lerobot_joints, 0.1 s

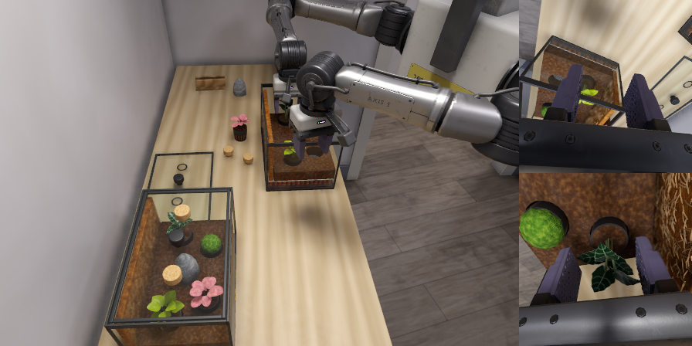R joints 99 61 -103 127 90 -83 5, 410 -268 131, 0 0 -100, 87 -50 0, 61. L joints 105 16 -96 81 105 -91 -40, 566 30 246, 0 0 -100, 97 -25 0, 48. Torso joints 240. Base. Camera 976 468 739, -38 -61 -70, -85 53 0
{"right_j1.pos": 98.9, "right_j2.pos": 61.1, "right_j3.pos": -103.2, "right_j4.pos": 126.8, "right_j5.pos": 90.1, "right_j6.pos": -83.4, "right_j7.pos": 5.3, "right_grip.pos": 65, "left_j1.pos": 104.9, "left_j2.pos": 16.2, "left_j3.pos": -96.1, "left_j4.pos": 80.9, "left_j5.pos": 104.6, "left_j6.pos": -90.5, "left_j7.pos": -40.3, "left_grip.pos": 51, "t1.pos": 239.6, "forward.pos": 0.0, "left.pos": 0.0, "turn_left.pos": 0.0}

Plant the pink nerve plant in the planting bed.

{"right_j1.pos": 100.4, "right_j2.pos": 61.3, "right_j3.pos": -102.0, "right_j4.pos": 126.8, "right_j5.pos": 92.2, "right_j6.pos": -85.0, "right_j7.pos": 5.0, "right_grip.pos": 65, "left_j1.pos": 104.9, "left_j2.pos": 16.1, "left_j3.pos": -96.1, "left_j4.pos": 80.8, "left_j5.pos": 104.6, "left_j6.pos": -90.5, "left_j7.pos": -40.3, "left_grip.pos": 51, "t1.pos": 239.7, "forward.pos": 0.0, "left.pos": 0.1, "turn_left.pos": 0.0}
